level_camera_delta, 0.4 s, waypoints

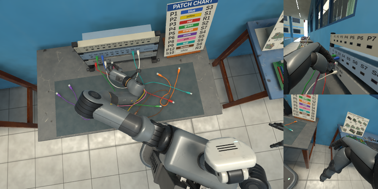R 726 972 -21, -30 95 4, 19 2 98, 96, tips 17 -13 122, 29 106 123, 6 107 125, -18 107 121. L -176 978 392, -29 59 75, 91 41 3, 1, tips 17 -39 123, 24 -51 123, 6 -61 126, -14 -42 56. Base. Camera 1196, 0 98 21, 100 0 0

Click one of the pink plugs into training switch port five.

R500500500t500500500i500500500m500500500r500500500 L495511539503515503499t501485494i500505498m500510496r500500500 B500500500
